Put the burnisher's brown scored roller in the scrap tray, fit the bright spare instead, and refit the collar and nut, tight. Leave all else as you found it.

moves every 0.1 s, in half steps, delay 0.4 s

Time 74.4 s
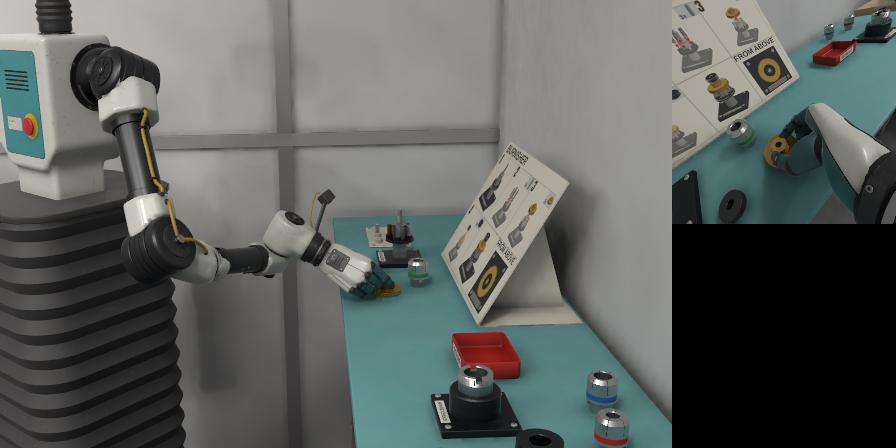C515 R522638641564562546557503418011t517528624i517564625m506545563r490543556l478542550e423601581

Rt501497500i501503500
Rt501495500i501505500
Rt500494500i500506500m500499505r500498504l500499504
Rt499496500i499505500m500498507r500499504l500499503
Rm500499509r500498507l501498506
Ri499501500m500500506r500499504l500499502
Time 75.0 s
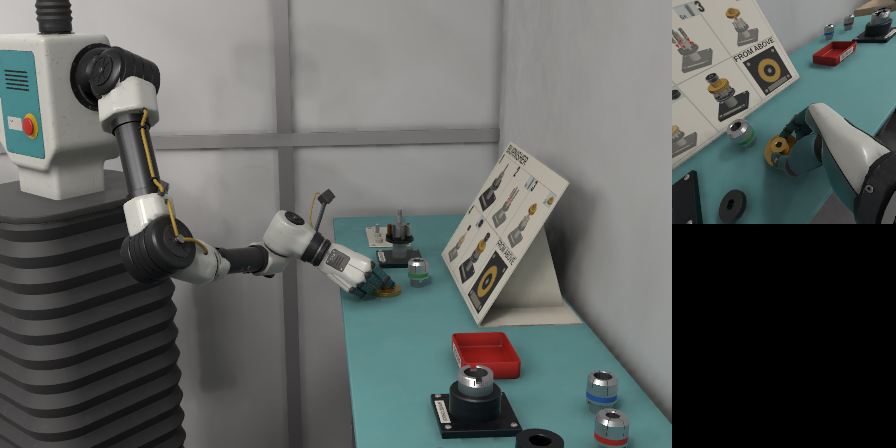C515 R521638641564562546557503418015t516525624i517567625m506545563r490543556l478542550e423600581

Ri499500500m500501504r500500503l500500502
Rr500500502l500500502
Rr500499503
Rm500500501r500499503
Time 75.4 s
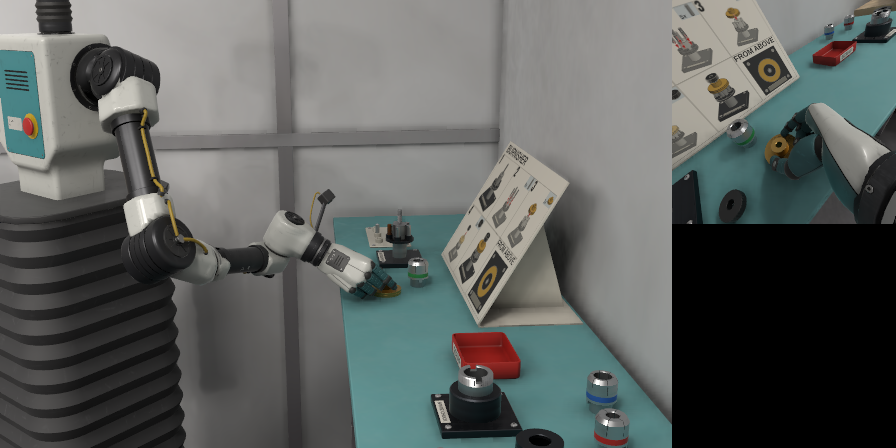C515 R522638641564562546557503418022t516521624i516573625m506543571r490541561l478540555e423600581

Rl501500502
R493490498t500505500i500496500l501499502
R483478491
R469460488500504500500i500496500
R456442489499512501500t500504500i500496500
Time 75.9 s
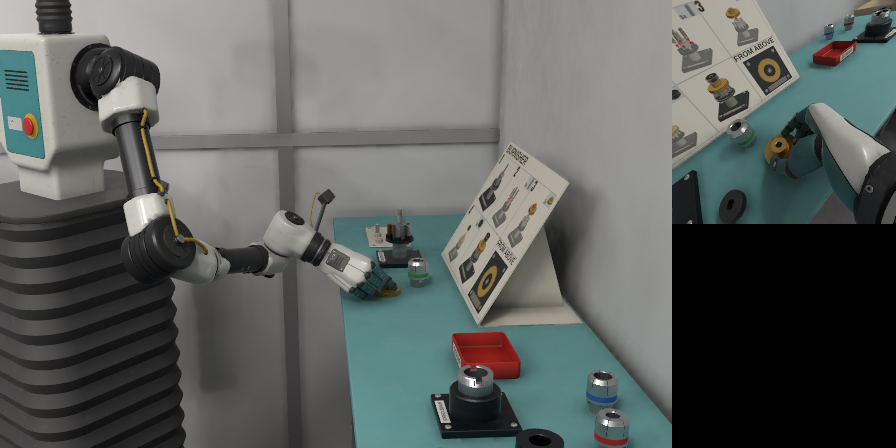C515 R522638641564562546557503418022t516521624i515573625m506544574r490540566l478540558e423600581

R459442514497520500500i500496499r500500499
R474460552496526501500t499502500i499497500r500501500
R490478583494530500500t500506499i501494499m500500499r500500499l500500499
R501486606493530501500t499500500i500501500m499500500r500500501l500501500
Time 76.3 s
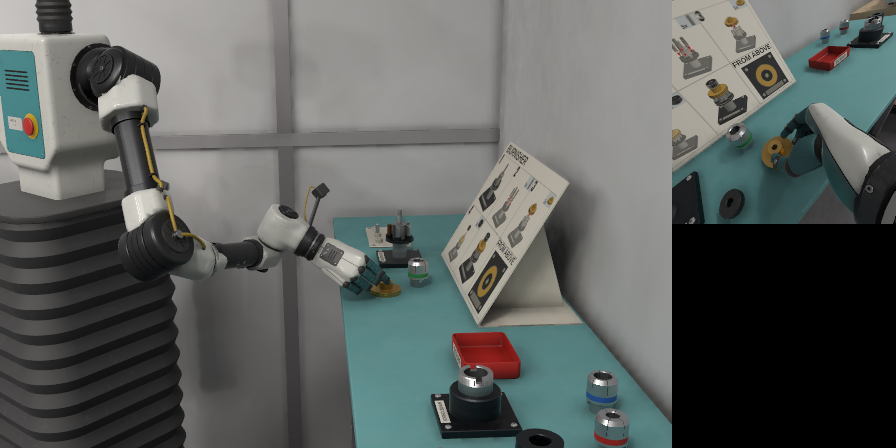C515 R516632638565562544555503416015t516526624i515568625m506544574r490540566l479539560e423597576

R505488622494532500500i500501500
R510484633496532498500m500500501
R514482638497532497500
R519478634500530497500r500500499
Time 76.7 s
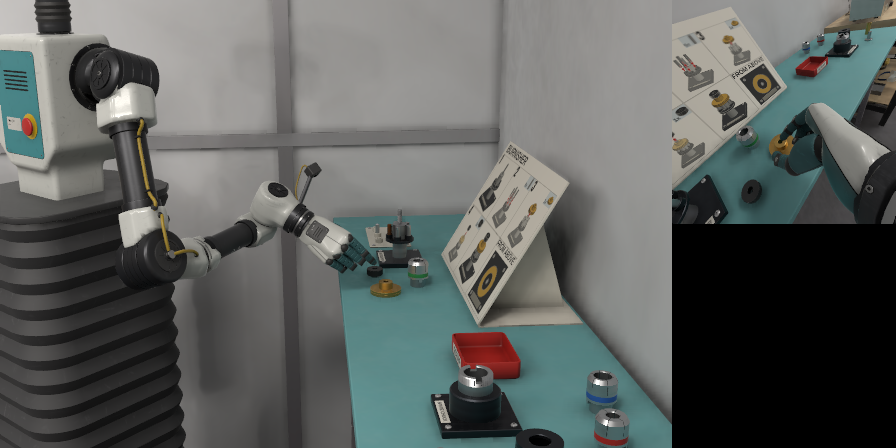C515 R513626650572563529538500408008t515530624i516563625m506544574r490540566l479539559e415612604

R520474624504530496500l500499500
R518472601504524496500
R513476573506516497500
R506484541503510500500
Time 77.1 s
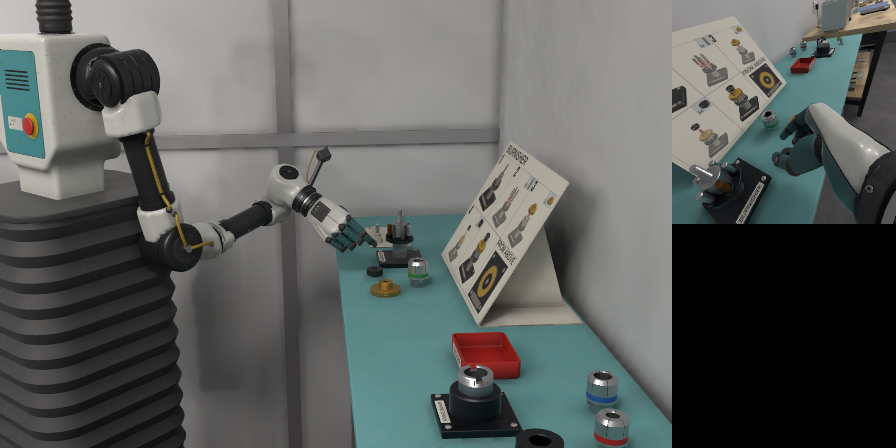C515 R516623675577563512517498402012t515528624i515566625m506544574r490540567l479540560e418613643

hold
R497496503
hold
hold
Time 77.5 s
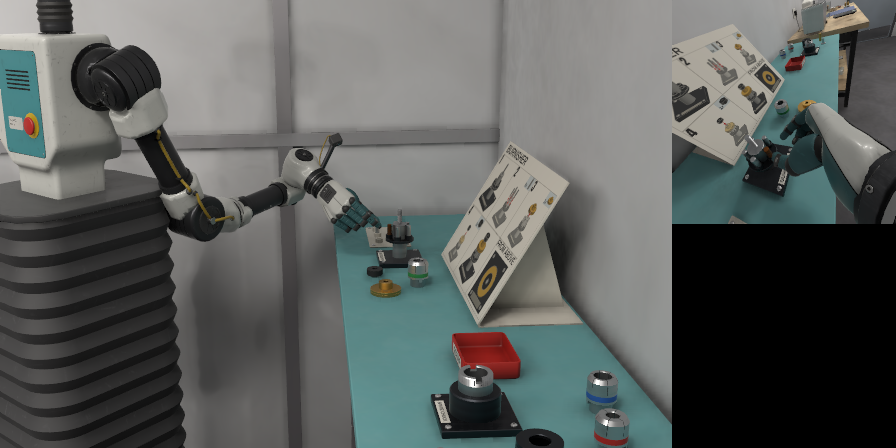C515 R520619691579561503504500400012t515528624i515566625m506544574r490540566l478539560e425605661

hold
hold
hold
R496496498
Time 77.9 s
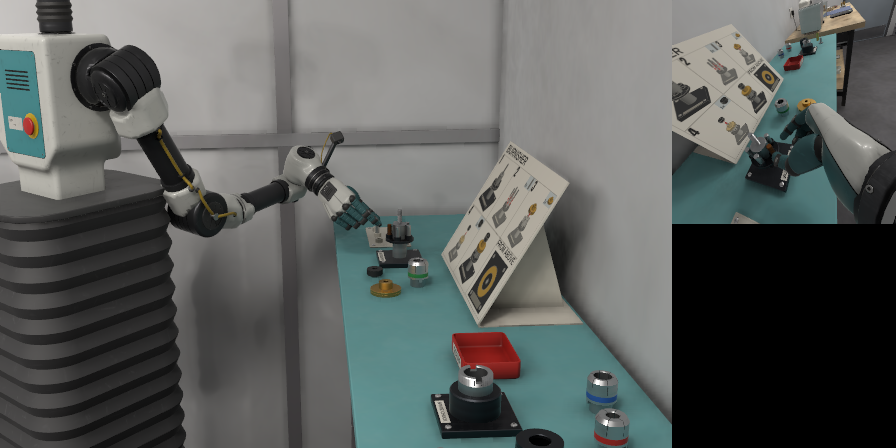C515 R520619691579562503504500400012t515528624i515566625m506544574r490540566l478539560e426605662

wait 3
R507502499
R517508501
R524512499
R523512501501500499500
R520508501
R516506502
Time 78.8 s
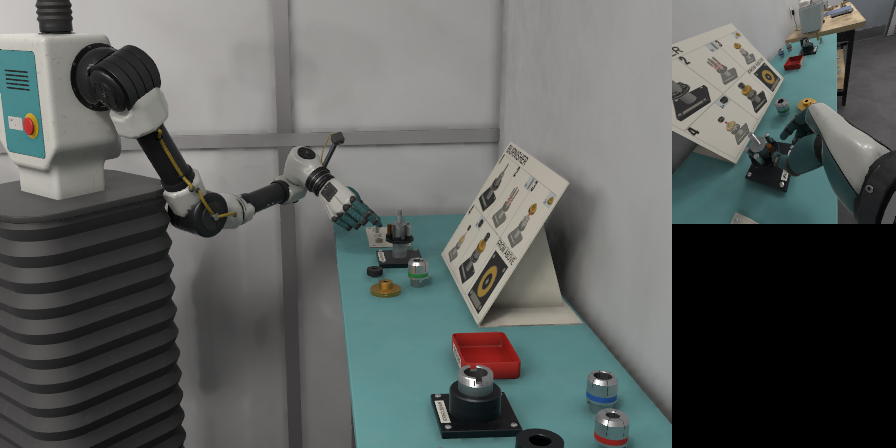C515 R521620691579562503504500400012t515528624i515566625m506544574r490540566l478539560e427604662

hold
hold
R497496500
hold
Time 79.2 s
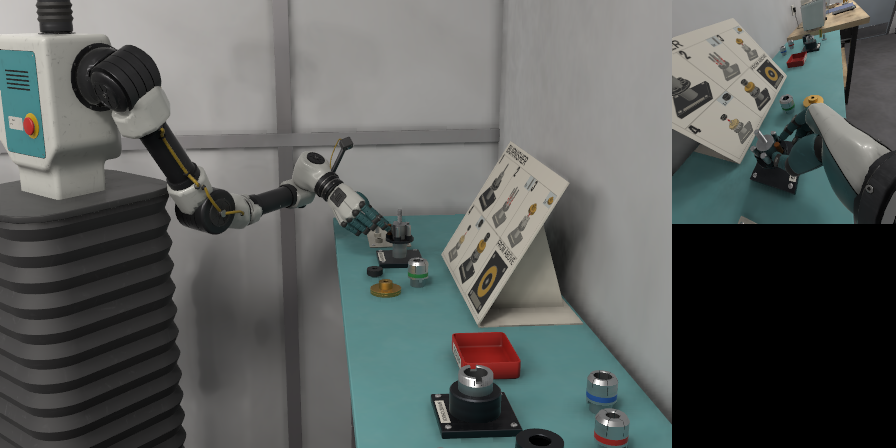C515 R526623691579561503503501400012t515528624i515566625m506544574r490540566l478539560e430603662

hold
Rt500505500i500497500
hold
Ri500496500
Rt500504500i500496500
Rt500504500i500496500
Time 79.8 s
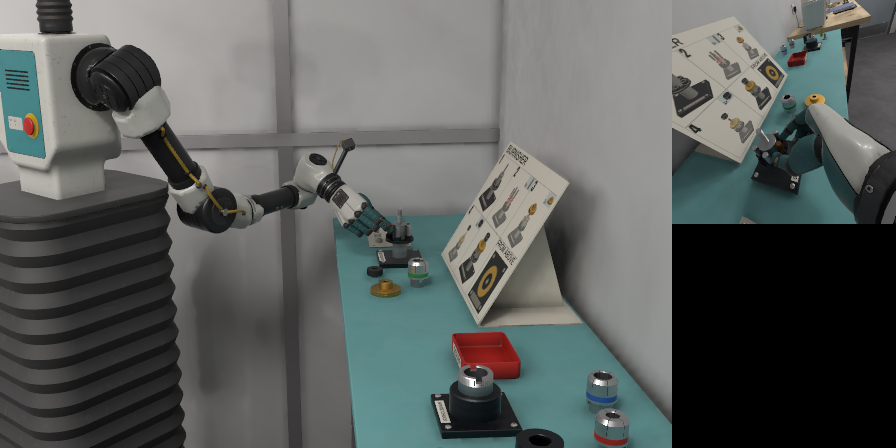C515 R526623691579561503504501400011t515529624i515565625m506544574r490540566l478539560e430603662

Rt500504500i500496500
Rt500504500i500496500
Rt500504500i500496500
Rt500502499i500498499
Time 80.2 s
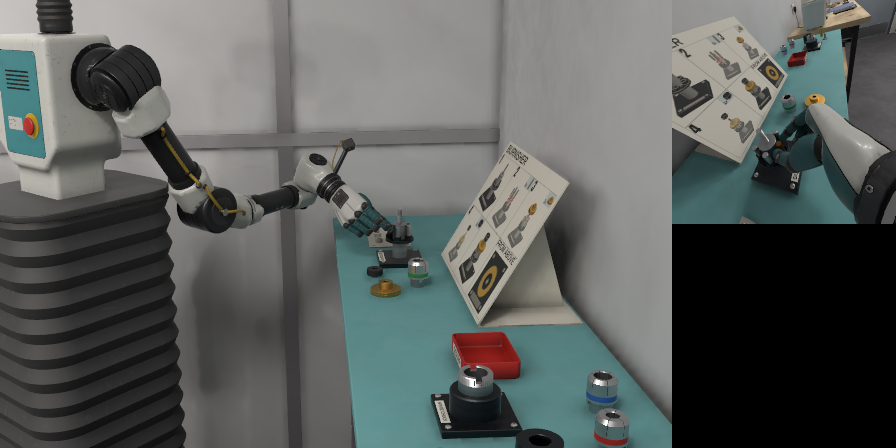C515 R526623691579561503504501400003t515534624i516560625m506544574r490540566l478539560e431603662

Rt501505498i501496498m500500497r500500498l501501498
Rr500500497
Rt501506499i501495499m500500497r500500497l501500497
Rt500506499m500500497r500500497l500500498
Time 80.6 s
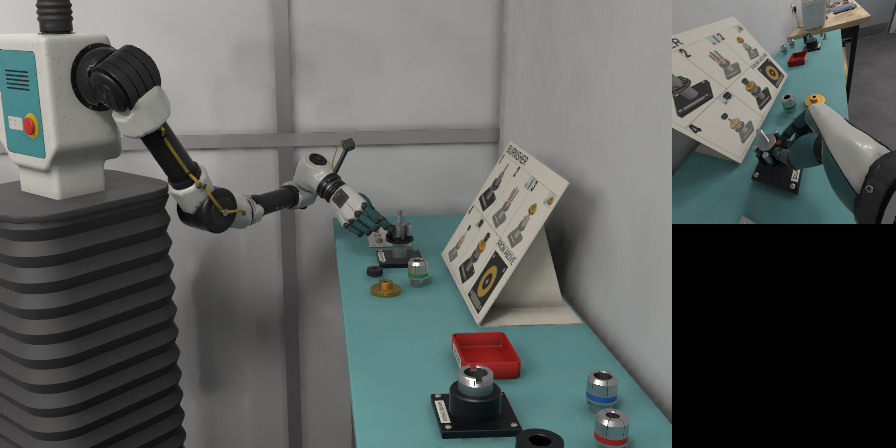C515 R526623691579561503504501400000t515536625i516558626m506544574r490540566l478539560e431603662

Rm500500497l500500498
Rm500500497r500501498l500501498
R497490500
R497480500
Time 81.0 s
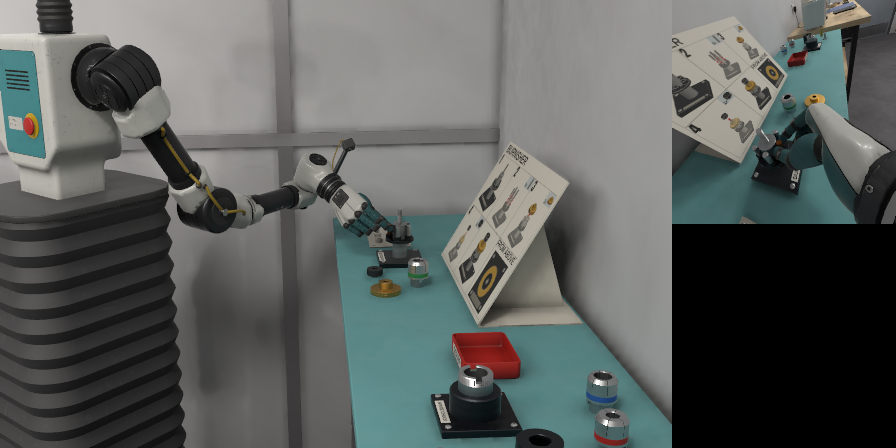C515 R526623691579561503504501400000t515537625i516558625m506544571r490540562l479539557e430603662

R497470500
R497468500
R497474500
R497484500
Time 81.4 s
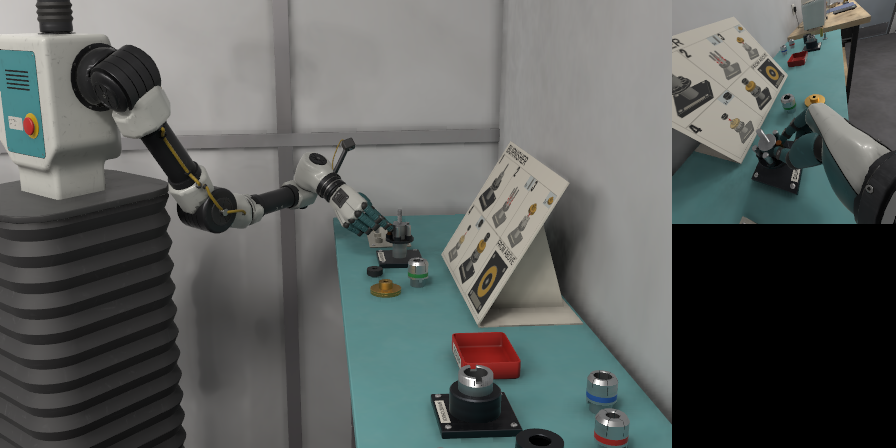C515 R526622691579561503504501400000t515537625i516558626m506544568r490541561l479540555e431603662

hold
hold
hold
R501494483
